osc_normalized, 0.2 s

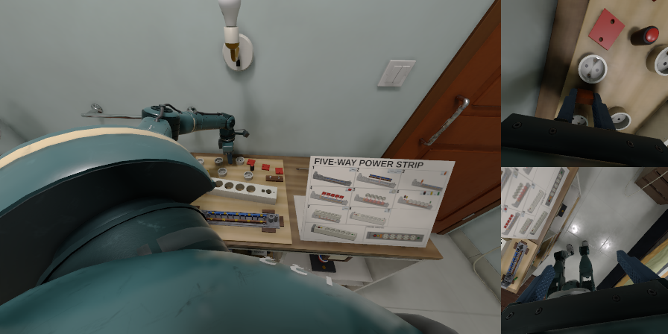R 367 -196 437, 0 0 -100, 0 -100 0, 110. L 436 589 38, 0 0 -100, -64 -77 0, 27. Base. Head 47 45. Camera 85 60 600, 48 52 -70, 73 -68 0

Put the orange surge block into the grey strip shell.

[0.000, 0.000, 0.000, 0.000, 0.000, 0.000, -1.00, -0.030, -0.019, 0.103, 0.000, 0.000, 0.000, 0.98, 0.000, 0.000, 0.000, 0.000, 0.000]
